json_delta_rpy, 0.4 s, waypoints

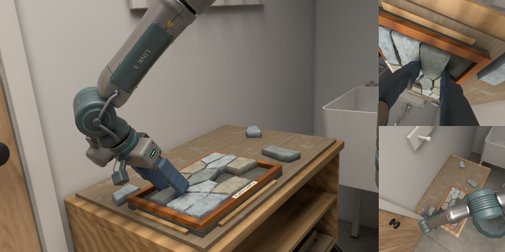R 540 328 57, -7 -56 -83, 100 1 -9, 46. Base. Camera 2 836 397, 63 -72 -27, -77 -64 -9

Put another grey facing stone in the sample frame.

{"arm": {"position": {"x": 0.4, "y": 0.0, "z": 4.4}, "rotation": {"roll": 0.0, "pitch": -0.1, "yaw": 0.0}, "grip": 0.68}, "base": {"forward": 0.0, "left": 0.1, "turn_left": 0.0}}
